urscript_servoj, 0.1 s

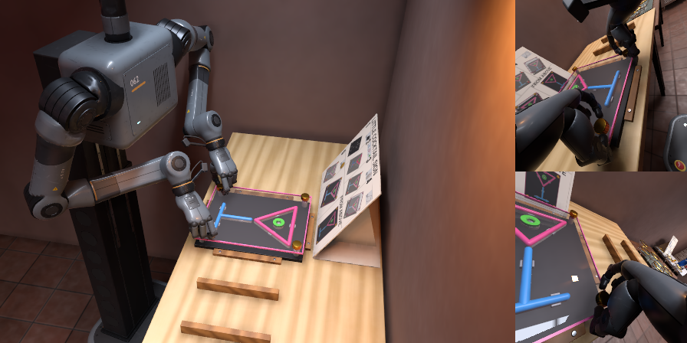R joints -24 16 -62 115 -50 -89 91, 282 -56 39, 0 1 -100, 82 -57 0, 17, tips 17 23 108, 26 70 109, 6 44 75, -13 40 66. L joints -22 73 -58 134 -27 -34 64, 244 161 37, -1 -1 -100, -84 54 0, 17, tips 18 -23 107, 26 -69 109, 6 -44 69, -13 -41 61. Torso joints 814. Base. Camera 798 -937 1006, -29 75 -59, 93 37 1
servoj([-0.4265, 0.2718, -1.0808, 2.0024, -0.8649, -1.5469, 1.5917]) # right
rq_move(210) # right
set_thumb([0.017, 0.023, 0.108]) # right
set_index([0.026, 0.070, 0.109]) # right
set_middle([0.006, 0.044, 0.075]) # right
set_ring([-0.013, 0.040, 0.066]) # right
servoj([-0.3842, 1.2805, -1.0136, 2.3412, -0.4664, -0.5910, 1.1139]) # left
rq_move(211) # left
set_thumb([0.018, -0.023, 0.107]) # left
set_index([0.026, -0.069, 0.109]) # left
set_middle([0.006, -0.044, 0.069]) # left
set_ring([-0.013, -0.041, 0.061]) # left
set_torso([0.814])
set_base([0.000, 0.000, 0.0000])

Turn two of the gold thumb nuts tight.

servoj([-0.3868, 0.4596, -1.1086, 2.1039, -0.7606, -1.3610, 1.3938]) # right
set_middle([0.006, 0.044, 0.074]) # right
servoj([-0.5221, 1.0956, -0.9564, 2.3287, -0.6058, -0.8348, 1.3062]) # left
rq_move(213) # left
set_thumb([0.018, -0.023, 0.108]) # left
set_base([0.000, 0.000, 0.0002])
